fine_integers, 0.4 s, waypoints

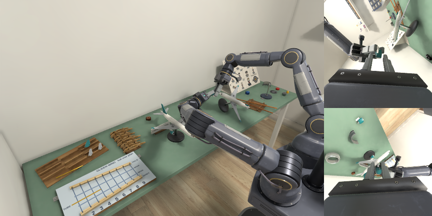R 573 -80 262, -5 65 -76, -78 45 43, 18. L 588 -52 268, 4 -100 4, 59 0 -81, 30. Base. Camera -43 858 848, 65 -55 -53, -65 -76 -1
57345,-7957,26185,-12026,24464,9328,1833,58783,-5151,26828,5510,18196,-18591,2973,0,0,0

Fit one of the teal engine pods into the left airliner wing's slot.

57354,-7945,26179,-12027,24467,9327,1573,58847,-5131,26817,5581,18225,-18500,2192,21,-18,2
